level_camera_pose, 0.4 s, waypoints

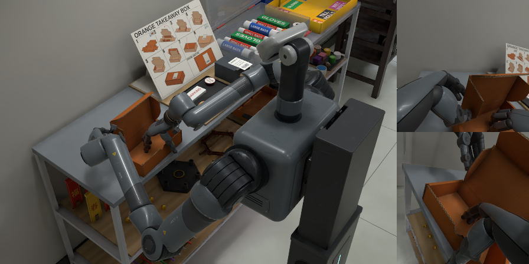R -164 1178 1301, 8 100 -3, -97 9 24, 89, tips 17 -7 124, 28 100 125, 6 98 125, -17 100 121. L -314 1082 1250, 48 65 59, 77 1 -64, 30, tips 16 -24 124, 26 -70 125, 6 -70 125, -15 -71 121. Base. Camera 2002, -1 65 76, 100 2 0
R459795575508600497403509524089t500500500i500500500m500500500r500500500 L422771562548565559577501436030t500500500i500500500m500500500r500500500 B500500500

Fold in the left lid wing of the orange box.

R459798575513599495404514523096m500522497r500499500 L423771569549565559576501436032t502503501m500499500r500499500
